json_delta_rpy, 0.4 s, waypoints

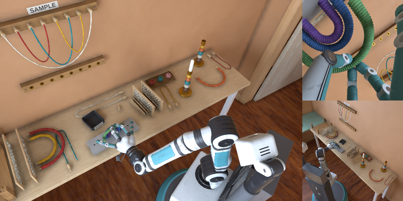R 565 157 138, 96 -29 1, -1 -2 100, 12, tips 0 -14 146, 99 -32 140, 8 11 146, -9 11 146, -102 -33 138. Base. Camera 71 591 1178, 34 -52 -78, -81 -59 4

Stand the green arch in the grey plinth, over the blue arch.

{"arm": {"position": {"x": 6.8, "y": -3.4, "z": -5.5}, "rotation": {"roll": -0.8, "pitch": -1.4, "yaw": 0.5}, "grip": 0.05, "thumb": {"thumb_x": 0.0, "thumb_y": 2.0, "thumb_z": -1.0}, "index": {"index_x": 2.0, "index_y": 0.0, "index_z": -2.0}, "middle": {"middle_x": -1.0, "middle_y": -1.0, "middle_z": -1.0}, "ring": {"ring_x": 1.1, "ring_y": -0.9, "ring_z": 0.0}, "little": {"little_x": -1.0, "little_y": 0.0, "little_z": -1.0}}, "base": {"forward": 0.1, "left": 0.2, "turn_left": 0.0}}
